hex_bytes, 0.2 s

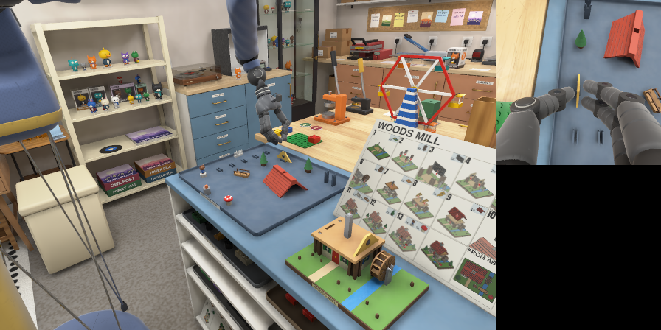R 100 443 1175, 30 86 -41, -80 0 -59, 12, tips 0 -18 177, 15 17 178, -15 16 178. Camera 544, -3 43 90, 100 7 0

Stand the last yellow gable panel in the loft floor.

7B98048F7800800800DE98007E6800800819800800819800
